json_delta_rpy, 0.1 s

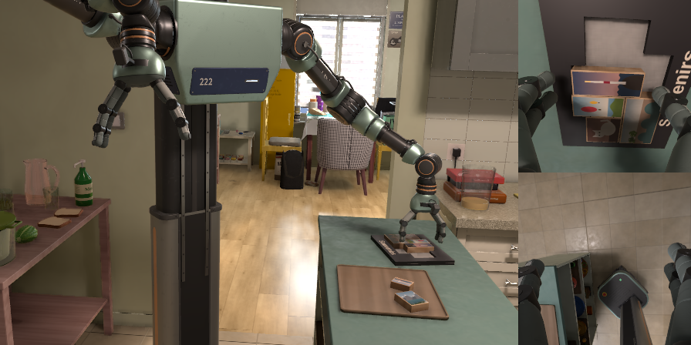R 418 -372 473, 31 -12 -94, -67 -73 -13, 126, tips 0 -75 146, 12 74 147, -12 74 147. L 293 619 53, 0 0 -100, -50 -86 0, 103, tips 0 61 145, 12 -59 147, -12 -60 146. Base. Camera 1240 -736 619, -78 58 -23, 59 80 3

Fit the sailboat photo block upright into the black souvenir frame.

{"left": {"position": {"x": -0.1, "y": -0.1, "z": 0.5}, "grip": 0.81}}
